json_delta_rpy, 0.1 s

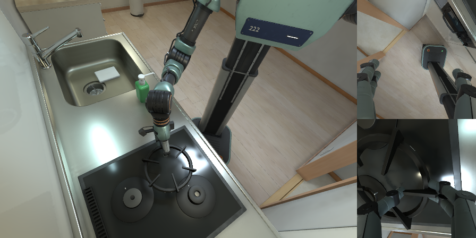R 502 -296 929, 21 14 -97, -81 -53 -25, 39, tips 0 -28 145, 12 28 146, -12 28 146. L 314 326 1287, 0 0 -100, 0 -100 0, 126, tips 0 75 145, 12 -74 147, -12 -74 147. Camera 800 -234 1574, -58 -4 -81, -22 97 10

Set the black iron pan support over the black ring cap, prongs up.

{"right": {"position": {"x": 9.1, "y": 21.0, "z": -0.4}, "rotation": {"roll": 0.1, "pitch": 0.0, "yaw": -0.6}, "grip": 0.20}}
